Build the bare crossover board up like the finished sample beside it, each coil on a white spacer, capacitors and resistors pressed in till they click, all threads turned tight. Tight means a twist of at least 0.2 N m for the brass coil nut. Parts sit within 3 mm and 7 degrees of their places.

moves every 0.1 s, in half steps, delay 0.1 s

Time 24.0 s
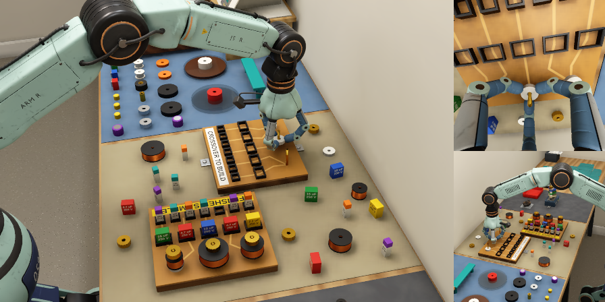C539 R518692497499600500547500588022t500481632i517509632m483509632e444601464

R500508500
R500504500
hold
hold
Rt500501500i498498499m502498499
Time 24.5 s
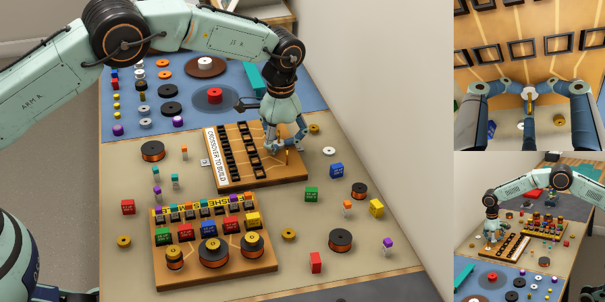C539 R518694497499600500547500588022t500481632i517509632m483509632e444602464

Rt500499500i499500500m501500500
Rt500498500i502501500m498501500
Rt500496500i504502500m496502500
Rm497502500
hold
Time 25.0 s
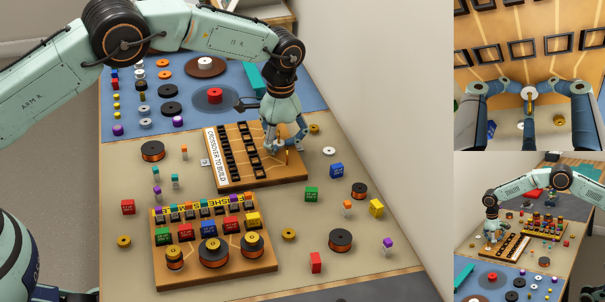C539 R518694497499600501547500588027t500478633i519510633m481510632e444602464

Ri501501500
hold
R500496500m499501500
R500486500
R500470500
R498450500
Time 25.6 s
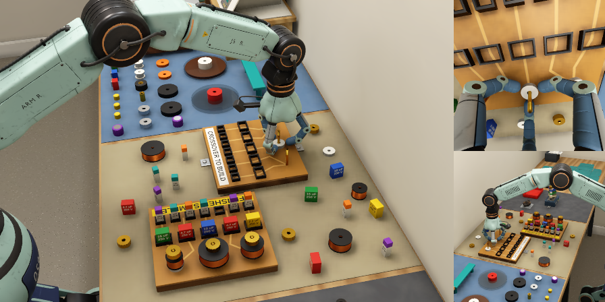C539 R518693497499600501547500588032t500476633i521512633m479512632e444601464

R492434499
R482422499i501501500
R468432496
R453454491
R445476490498500500500
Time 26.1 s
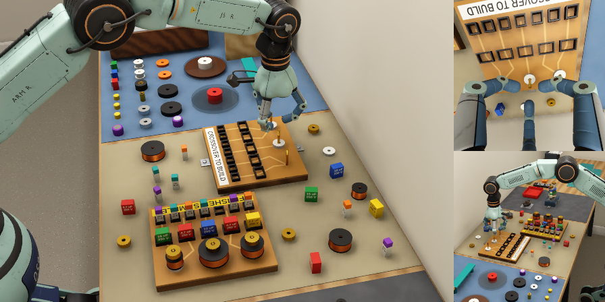C539 R514676497499600501547500588033t500476633i521512633m479512632e438591462

R447492492
R460500495500500500500
R474500495
R486500497
R494500499
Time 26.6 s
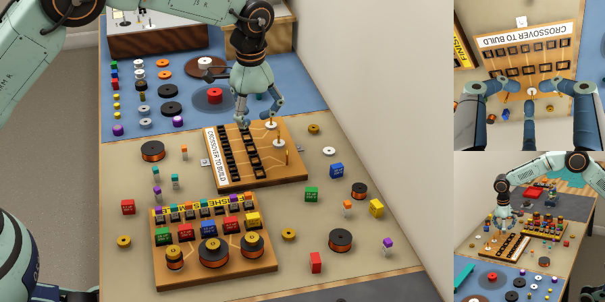C539 R503673495500600500547500588033t500476633i522512633m479512632e430579459

hold
hold
hold
B509501500
B524502500
B539503500
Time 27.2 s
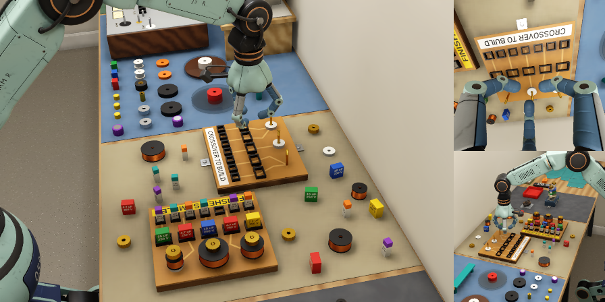C539 R503672495500600500547499588033t500476633i522512633m479512632e430579459

B546504500
B545504500
B534503500
B517502500
hold
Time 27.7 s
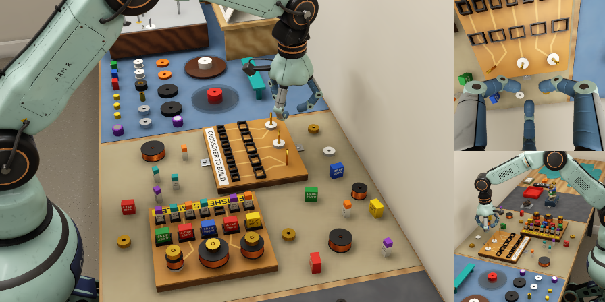C539 R525673502499600500547500588033t500476633i522512633m479512632e451579465

hold
hold
hold
hold
hold
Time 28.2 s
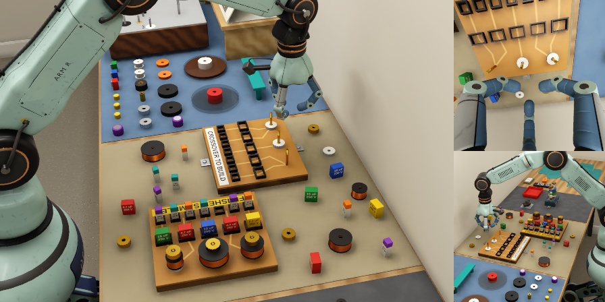C539 R524673502500600500547500588033t500476633i522512633m479512632e452579466

R509500498500502500500t500499500
R519500495500506500500
R530502491500514500500
R539504489500524500500
R543506488500530500500
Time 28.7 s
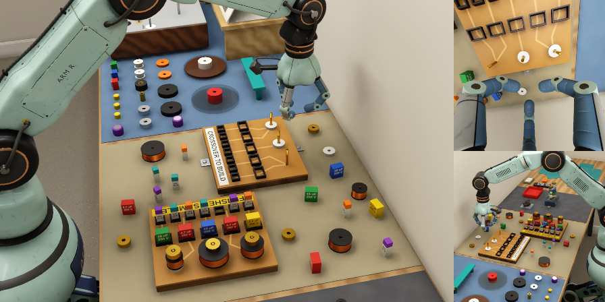C539 R529673500500600500554500584033t500475633i522512633m479512632e454581466

R543506488500532500500
R541508487500534500500
R539512489500534498500
R536518490498534498500
R534520490498534500500
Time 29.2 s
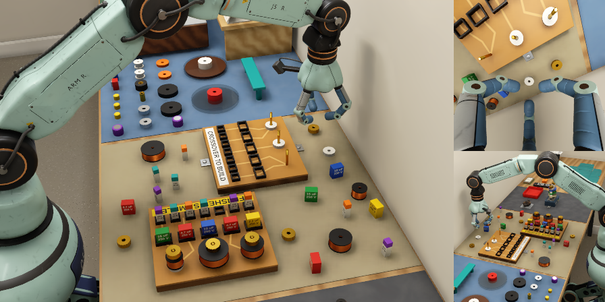C539 R540675497500600500577500564033t500475633i522512633m479512632e462590466

R532526492500532500500
R528532493500530498500
R520536493500526498500
R513534496500518500500
R507526497500510500500
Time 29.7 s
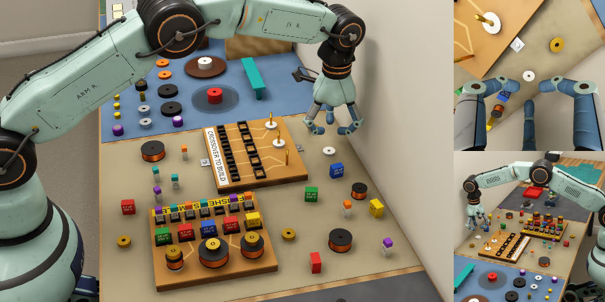C539 R548684495500600500592500540033t500475633i522512633m479512632e468600466

R502518498
R500510500
hold
hold
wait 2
R498508500
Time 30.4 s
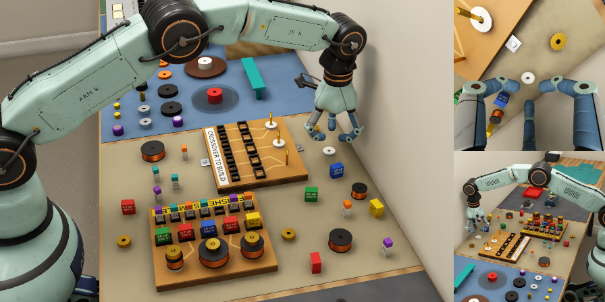C539 R548687495500600500593500538033t500475633i522512633m479512632e469602466

R498518500
R498532500
R496542499
R498542500
R498534500
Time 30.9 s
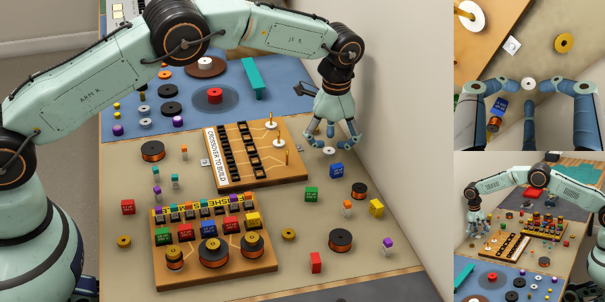C539 R548693495500600500593500538033t500475633i522512633m479512632e470604467

R500524500
R500516500
R500508500
hold
Rm499501501
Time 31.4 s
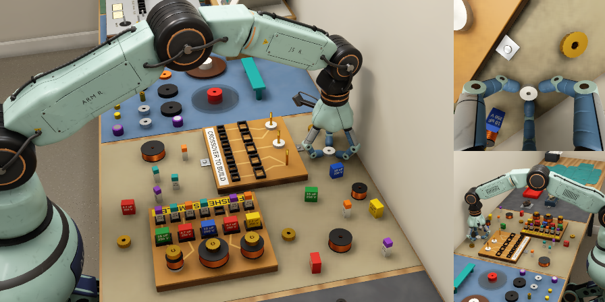C539 R548699495500600500593500538033t500475632i521512632m479512632e471606467

hold
Rt500505500i496498501m504498501
hold
Ri496498500
Rt500503500i496497500m504498500
Rt500503500i496497500m504498500
Rt500499499i499499499m501499499
Rt500501498i496498497m504498497
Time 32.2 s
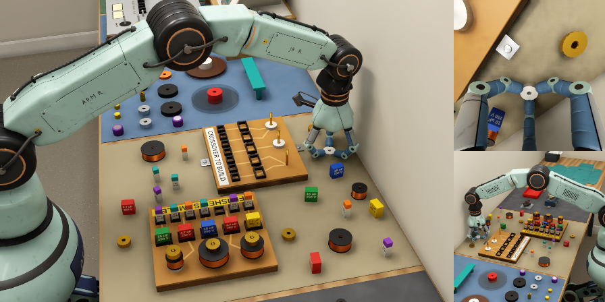C539 R548699495500600500593500538023t500480633i517510633m483510633e471606467

Rt500502498m505497497
R500500500t500504499i495497498
R500494500t500503499
R500484500
R498468500500498500500
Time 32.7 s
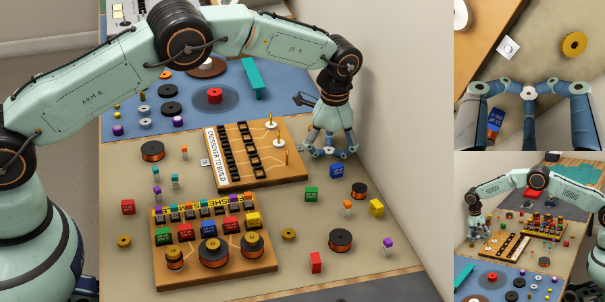C539 R548698495500600500593500538022t500480632i516509632m483509632e471606467

R496456497500494500500
R491448494500484500500
R485444491500474500500
R478448488500468500500
R470458484500468502500
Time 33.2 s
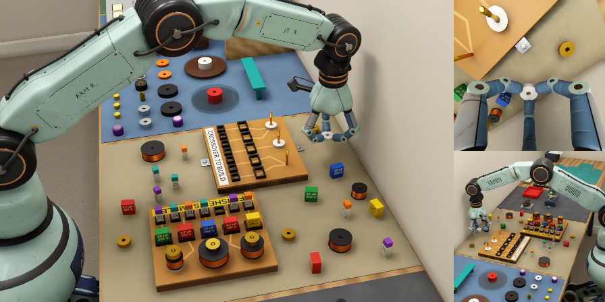C539 R545686493500600500586500551022t500480632i516509632m483509632e467598466

R465468479500466502500
R460478476500466500500
R456488476500466500500
R454494475500466500500
R452498473500466502500
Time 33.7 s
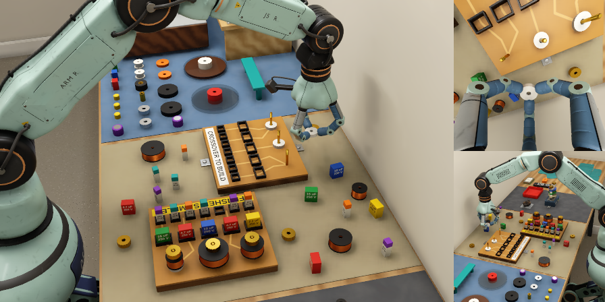C539 R534679487501600500566500575022t500480632i516509632m483509632e459585462

R452500473500468502500
R458502474500478500500
R465504479500486500500
R474508485
R485508493500498502500
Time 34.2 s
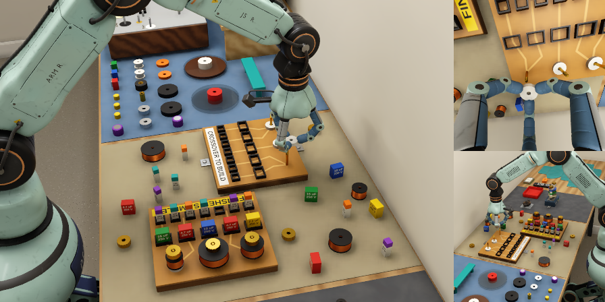C539 R523680481501600500548499588022t500480632i516509632m483509632e451575458

R494506497
Ri496497497m503497498
hold
hold
hold
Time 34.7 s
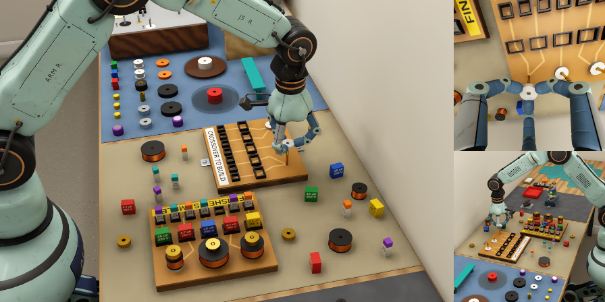C539 R522681480500600500547500588022t500480632i516509632m483509632e451575457

R500506500499500504500
R500512500501500508500
R500516500
R500518500
R500520500
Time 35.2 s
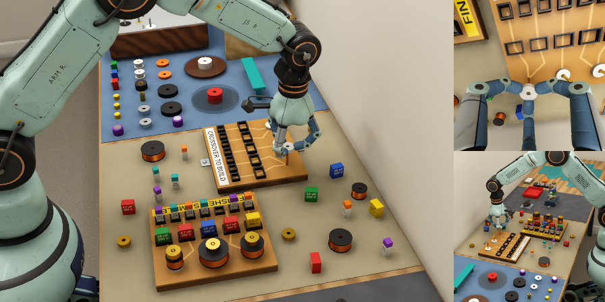C539 R522684480496600500547502588022t500480632i516509632m483509632e453577457

R500524500
R500526500
R500526500
R500526500
R500524500
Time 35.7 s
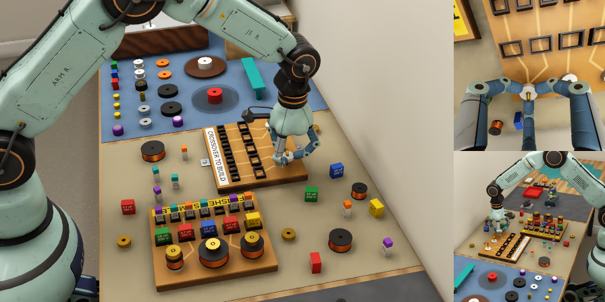C539 R522691480496600500547502588022t500480632i516509632m483509632e456580458

R500518500
R500512500
R500510500
R500506500i497497498
hold
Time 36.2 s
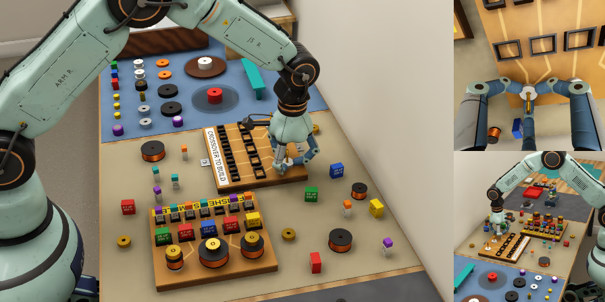C539 R522694480496600500547501588022t500480632i516509632m483509632e457581459

hold
Rt500502499i498499499m502499499
Rt500501500i499500500m501500500
Rt500498500i502501500m498501500
Rt500496500i503502500m496502500
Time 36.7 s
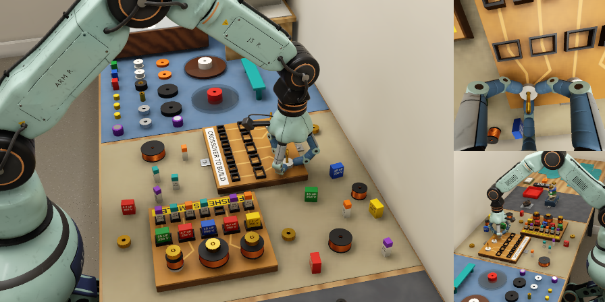C539 R522694480496600500547501588023t500479633i517509632m483509632e457581459

R500502500
hold
Rt500498500
hold
R500496500m498501501
R500488500
R500472500t500501500i501501500m499501501
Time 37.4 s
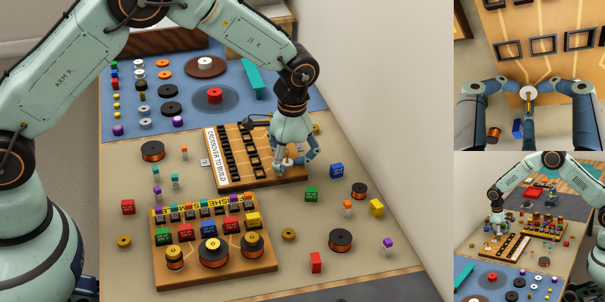C539 R522694480496600500547502588031t500475632i520511632m480511631e457581459

R500454500
R500442500500500498500i501501500
R502436500499500496500
R502440500499500496500m500501500
R502450500499500496500
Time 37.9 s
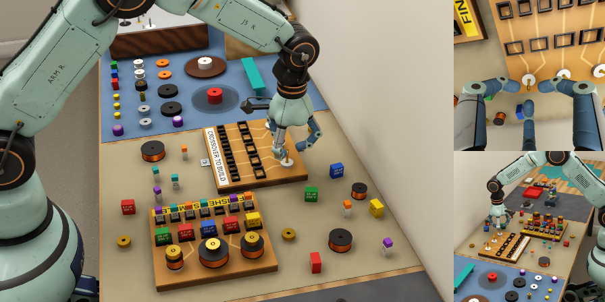C539 R522682480498600500547501588032t500476632i521512632m479511632e452575457

R502466500
R506480501
R506492501
hold
R500500502
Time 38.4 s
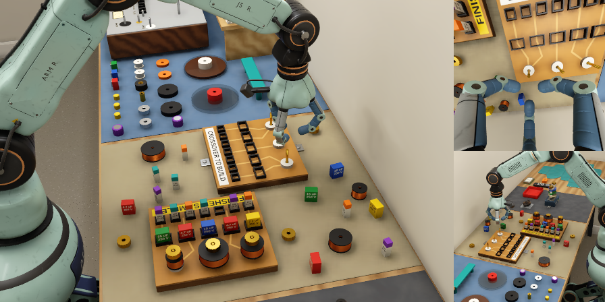C539 R523673480500600500547500588032t500476632i521512632m479512632e449573457

hold
hold
Rt500498503i503502503m498501503
Rt500486511i513508511m488507511
Rt500470515i531518516m470517516
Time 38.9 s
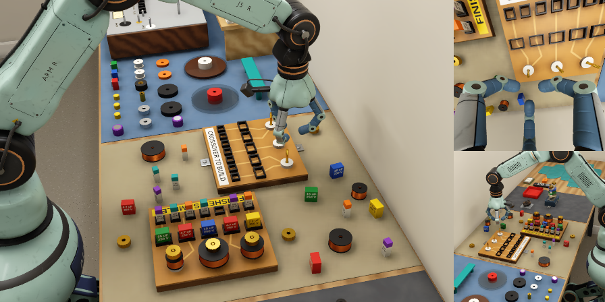C539 R523673480500600500547500588036t500474634i522513634m477513634e449573457

Rt500452511i540523511m460523511
Rt500461504i535520503m465521503
Rt500474498i522512498m478513498
hold
hold
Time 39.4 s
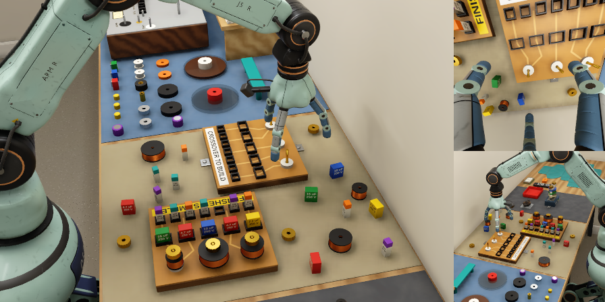C539 R523673480500600500548500588142t500420647i569540647m431540647e449573457

hold
R489500502t500512500i490495500m510494500
R475500505t500513500
R455498510t500511499i491495499m509495499
R439498513t500507499i492495499m508495499
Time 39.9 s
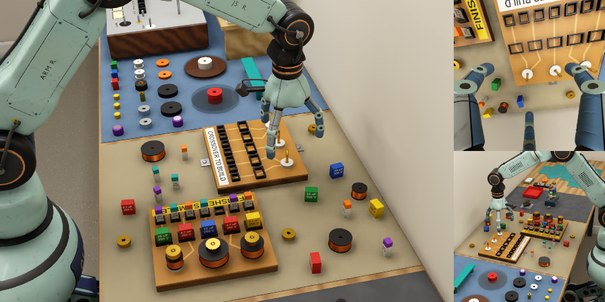C539 R519673481500600500548500588125t500430647i561536647m439536647e447571457

R419500518t500505500i491495500m509495500
R405500521t500505500i490494500m510494500
R398498522t500505500i490494500m510494500
R396498523t500507500i490494500m510494500
R394500523t500508500i490494500m510494500
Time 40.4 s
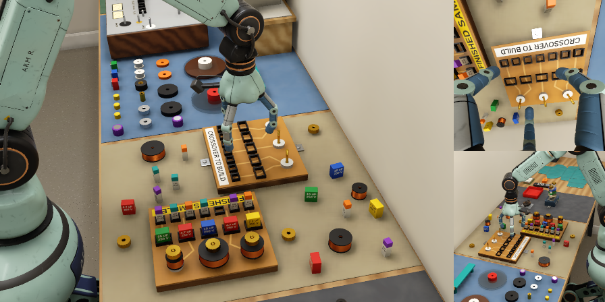C539 R495673486500600500548500588098t500439646i548527647m453527647e433562455

R394502523t500508500i490494500m510494500
R398502524t500508500i491495500m509495500
R396504525t500508500i496498500m504497500
R396510523t500510500i497498500m503498500
R400514522t500501500i497498499m503498499
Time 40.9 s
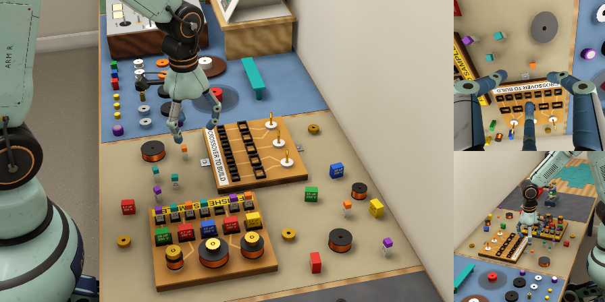C539 R466674493501600500548500588071t500452647i536521647m464521647e418555451

R413518520t500503499i491495498m508495498
R428522517502498500500t500505500i499500500m501500500
R445528512t500505501
R462530509500500502500t500504501m497502501
R479526506t500502500
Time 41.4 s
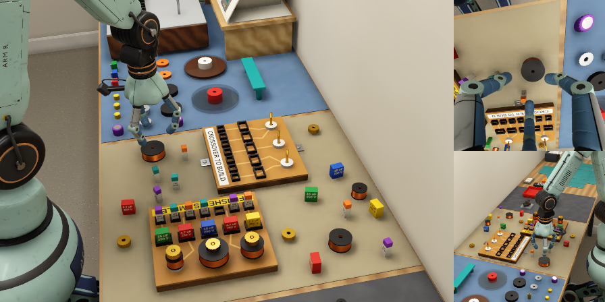C539 R446680498501600500547499588062t500459647i533519646m467519646e412553449

R491520502
R496512499
hold
hold
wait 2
R502506502
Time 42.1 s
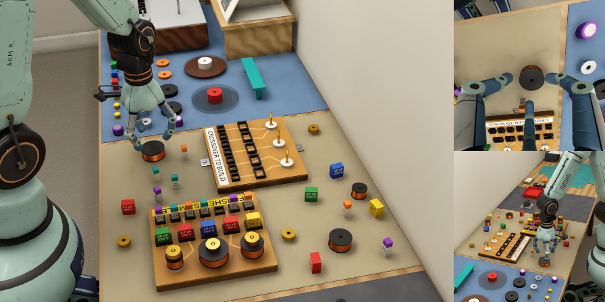C539 R444684498500600500547500588062t500461647i534520647m467519647e414554452

R503516505
R505528507
R505536505
R504536503
R500530500
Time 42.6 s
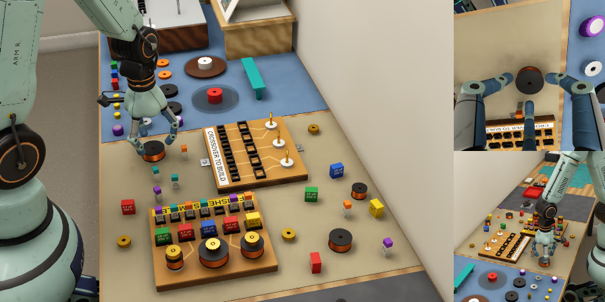C539 R445689499500600500547500588062t500461647i534520647m466519647e418556457

R500520500
R500514500
hold
hold
hold
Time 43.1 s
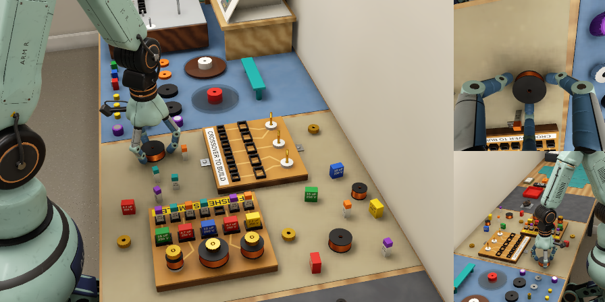C539 R445695500500600500547500588062t500461647i534520647m466519647e422558461

Rt500505500i496497500m504497500
hold
Rt500505500i496497500m504497500
Rt500505500i496498500m505498500
Rt500505500i496498500m501500500
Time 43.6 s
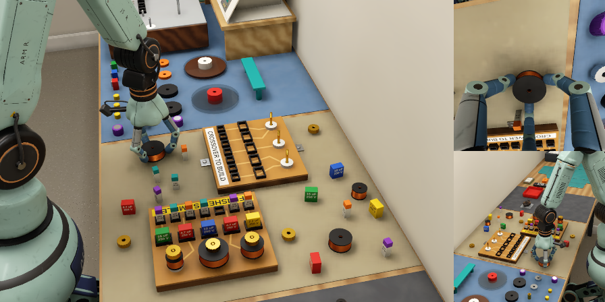C539 R445694500500600500547500588051t500467647i529517647m470517647e421558461

Rt500501500i499500500m501500500
Rt500506498i492495497m509495497
Rt500512496i484491494m517490494
Rt500517494i479488491m522487491
hold
R500494500m521488491
R500484500
R504470501
R510456500
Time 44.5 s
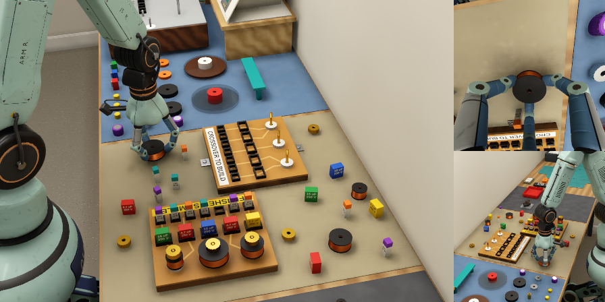C539 R445693500500600500547500588047t500469646i527516646m472516646e421557460

R526440501
R547434499
R571440499
R594454499
R604470499
